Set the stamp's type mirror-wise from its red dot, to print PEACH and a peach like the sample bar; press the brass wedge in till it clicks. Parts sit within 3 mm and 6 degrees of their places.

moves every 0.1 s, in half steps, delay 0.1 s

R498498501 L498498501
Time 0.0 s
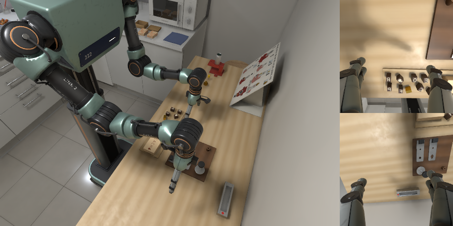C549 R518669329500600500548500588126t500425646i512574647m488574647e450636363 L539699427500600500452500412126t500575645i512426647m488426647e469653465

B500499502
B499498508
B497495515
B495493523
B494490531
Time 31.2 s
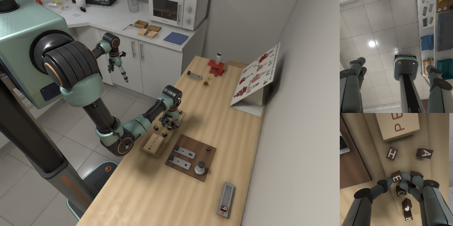C549 R511713413500600500422500563013t500485645i512518647m488513646e459655353 L429699503500600500576500435126t500575645i512426647m488426647e377653443

R502456495t500508497m500497499
R527454472
R556466445501502502500i500488496m500499500
R582482424
R595492410501504502500
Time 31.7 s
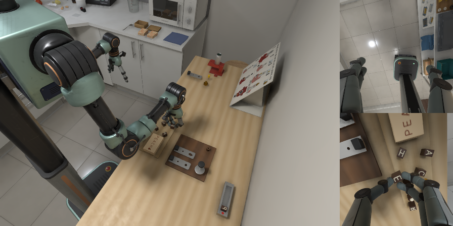C549 R517705408500600500423500563010t500486645i512518647m488508644e467653346 L429699503500600500576500435126t500575645i512426647m488426647e377653443

R596494401501504502500
R591494399501504502500
R589494395
R586494397501502502500
R586492392501504502500
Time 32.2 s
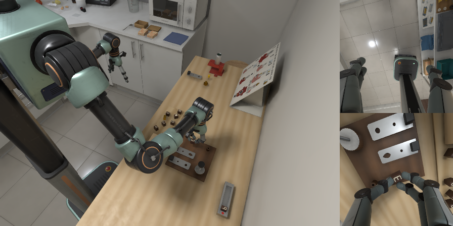C549 R539704386498600500425498566009t500486645i512518647m488507644e487636326 L429699503500600500576500435126t500575645i512426647m488426647e377653443

R583492391
R575494386500504500500
R564494380500504500500
R549494370500504500500
R532496371
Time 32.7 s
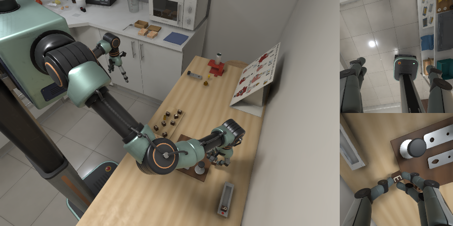C549 R562703357496600501427496568009t500486645i512518647m488507644e497621318 L429699503500600500576500435126t500575645i512426647m488426647e377653443

R515496371500502500500
R502496376500504500500
R493496397
R491496418
R491496445
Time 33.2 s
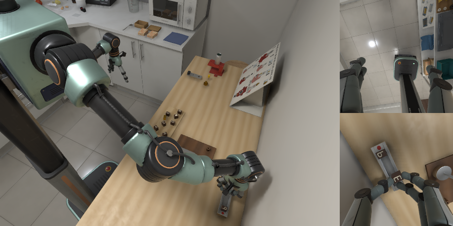C549 R568703324496600502429495570009t500486645i512518647m488507644e499610310 L429699503500600500576500435126t500575645i512426647m488426647e377653444

R493496466
R494498485
R496500495
R498502501
hold
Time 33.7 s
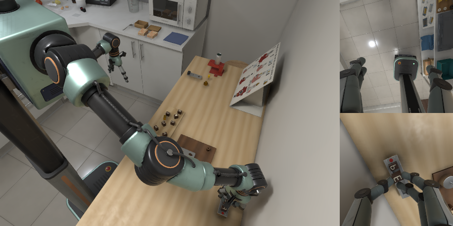C549 R567703314496600502429496570009t500486645i512518647m488507644e499608308 L429699503500600500576500435126t500575645i512426647m488426647e377653444

R496498501501502502500
Ri500487496
R496498501500500500500
hold
R496498500
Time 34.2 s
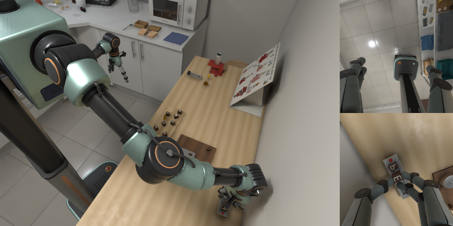C549 R567703314495600502429495570009t500486645i512518647m488507644e499610309 L429699503500600500576500435126t500575645i512426647m488426647e377653444

R496506500497506499500
R497516499497510499500
R497520499499508498500
R496518500
R496514500
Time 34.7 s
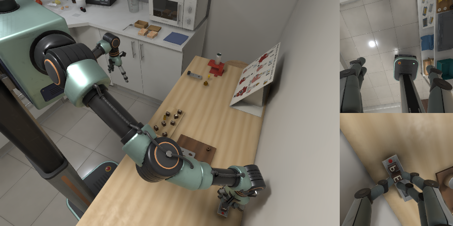C549 R567707314496600501433496574009t500486645i512518647m488507644e498613311 L429699503500600500576500435126t500575645i512426647m488426647e377653444

R496512500
R495508498
R494504496
hold
hold
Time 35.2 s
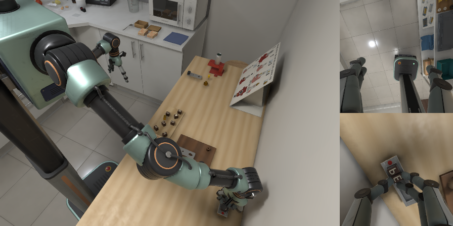C549 R567710313496600501433496574009t500486645i512518647m488507644e498615313 L429699503500600500576500435126t500575645i512426647m488426647e377653444

R497498499
Rt500507498i500486495
hold
hold
hold
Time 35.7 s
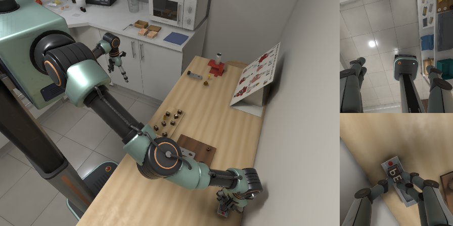C549 R567710313496600501433496574010t500486645i512518647m488507644e498616314 L429699503500600500576500435126t500575645i512426647m488426647e377653444

R496498500t500504499i500493498
R496500500t500500499i500499500
Rt500498500i500502500m500502500
Rt500497500i500503500m500503500
R496496500t500496500i500504500m500505500
R498490501t500496500i500504500m500505500
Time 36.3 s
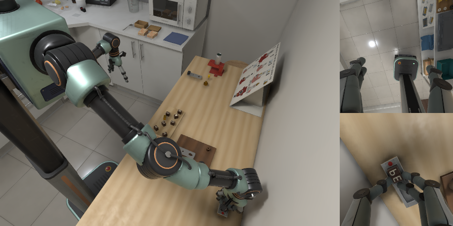C549 R567711313496600501433496574014t500483645i512520647m488509644e498616314 L429699503500600500576500435126t500575645i512426647m488426647e377653444

R499472503t500496500i500501500m500506501
R498456516i500498500m500506502
R502462553500498500500m500506502
R506480597500496500500m500505502
R509494624500494500500
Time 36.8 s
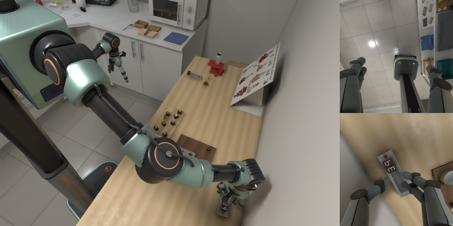C549 R568704320496600501432497573023t500479645i512521647m488517646e498611310 L429699502500600500576500435126t500575645i512426647m488426647e377653444

R505496636499494498500m500502501
R490498636499492498500
R470500630501492497500m500501500
R446500623501492497500
R424500610499492498500
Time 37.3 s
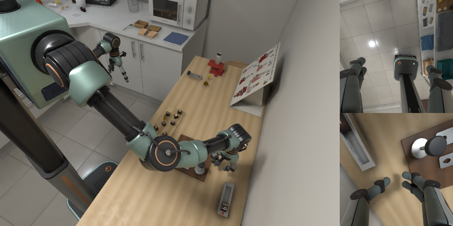C549 R566705355497600500427498569024t500478645i512520647m488520647e498623321 L429700503500600500576500435126t500575645i512426647m488426647e377653444

R405500603500490500500
R397502593502490499500
R392502586502492499500
R388502586500492500500
R386502582500492500500
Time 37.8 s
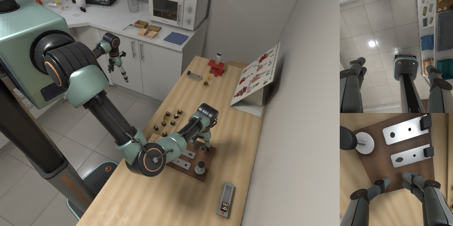C549 R540705380499600500422499563025t500478645i512520647m488520647e488634323 L429699503500600500576500435126t500575645i512426647m488426647e377653443

R387502578500492500500
R382500576500490500500
R385498572500492500500
R384500566500492500500
R392500558499492498500
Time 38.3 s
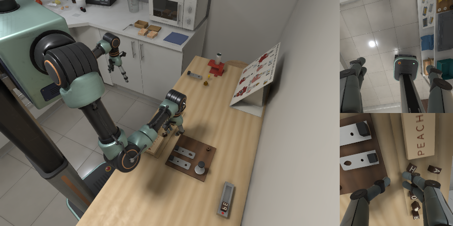C549 R511706400499600500418499557025t500478645i512520647m488520647e466650335 L429699503500600500576500435126t500575645i512426647m488426647e377653443

R409498547499494498500
R427498534500496500500
R449500523500496500500
R469500515
R487502505
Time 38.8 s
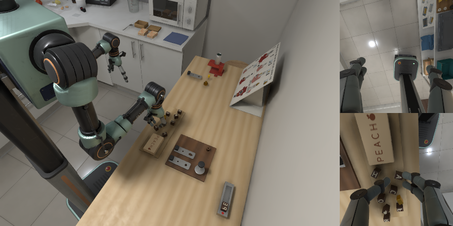C549 R492706410500600500415500553025t500478645i512520647m488520647e441656349 L429699503500600500576500435126t500575645i512426647m488426647e377653443

R496504501
hold
hold
hold
R501514497500496500500
